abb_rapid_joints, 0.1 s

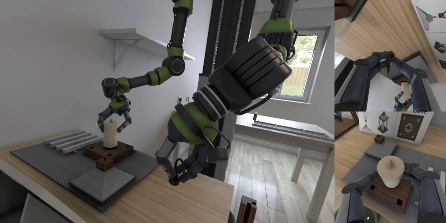R joints 37 -4 77 57 -99 -2, 472 -273 109, 73 37 -57, 47 -88 3, 42, tips 0 -29 144, 12 31 146, -12 31 146. L joints -7 26 54 43 -60 131, 621 57 129, -17 -23 -96, 69 -72 4, 5, tips 0 10 145, 12 -12 148, -12 -11 147. Torso joints 813. Base. Camera 907 157 314, -88 -42 -20, -45 89 11
T_ROB_R: MoveAbsJ [37.1,-4.2,76.9,57.5,-99.0,-2.2], vmax, fine, tool0;
T_ROB_R: g_MoveTo 42.2;
T_ROB_R: Set_thumb [0.0,-28.5,144.3];
T_ROB_R: Set_index [11.5,30.8,146.5];
T_ROB_R: Set_middle [-11.5,30.7,146.4];
T_ROB_L: MoveAbsJ [-6.6,26.4,54.0,43.4,-60.1,130.7], vmax, fine, tool0;
T_ROB_L: g_MoveTo 4.6;
T_ROB_L: Set_thumb [0.0,10.5,145.1];
T_ROB_L: Set_index [11.5,-12.0,147.9];
T_ROB_L: Set_middle [-11.5,-10.6,147.4];
Set_torso [813.1];
Set_base [0.0,0.0,0.0];

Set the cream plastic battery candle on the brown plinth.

T_ROB_R: MoveAbsJ [37.0,-3.4,73.9,57.5,-97.6,-3.3], vmax, fine, tool0;
T_ROB_R: g_MoveTo 27.5;
T_ROB_R: Set_thumb [0.0,1.7,131.6];
T_ROB_R: Set_index [11.5,2.9,137.5];
T_ROB_R: Set_middle [-11.5,2.8,137.5];
T_ROB_L: MoveAbsJ [-6.7,26.5,53.8,43.4,-60.0,130.7], vmax, fine, tool0;
T_ROB_L: g_MoveTo 0.0;
T_ROB_L: Set_thumb [0.0,-19.5,126.2];
T_ROB_L: Set_index [11.5,15.0,132.9];
T_ROB_L: Set_middle [-11.5,15.4,133.4];
Set_base [0.0,-0.1,0.0];
